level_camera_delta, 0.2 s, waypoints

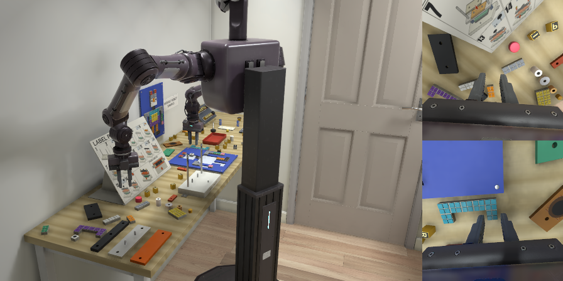R -97 736 2019, 0 100 0, -94 0 35, 28. L -331 655 1323, 0 100 1, 95 -1 31, 25. Base. Camera 766, 0 34 94, 100 -1 0

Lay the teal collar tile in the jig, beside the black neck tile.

R500509499500500500500 L500500500500500500500 B500500500
